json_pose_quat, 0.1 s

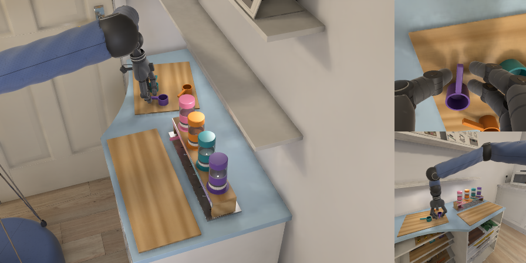R 808 26 45, 14 -6 -99, 49 87 2, 23, tips 0 -24 176, 15 22 178, -15 22 178. Camera 363 -1403 1152, 31 68 -66, 90 -43 -1
{"arm": {"position": [0.808, 0.026, 0.045], "rotation": [0.078, 0.255, 0.964, -0.012], "gripper": 0.023, "thumb": [0.000, -0.024, 0.176], "index": [0.015, 0.022, 0.178], "middle": [-0.015, 0.022, 0.178]}}

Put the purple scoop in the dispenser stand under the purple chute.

{"arm": {"position": [0.808, 0.027, 0.041], "rotation": [0.079, 0.255, 0.964, -0.011], "gripper": 0.015, "thumb": [0.000, -0.019, 0.176], "index": [0.015, 0.017, 0.178], "middle": [-0.015, 0.018, 0.178]}}
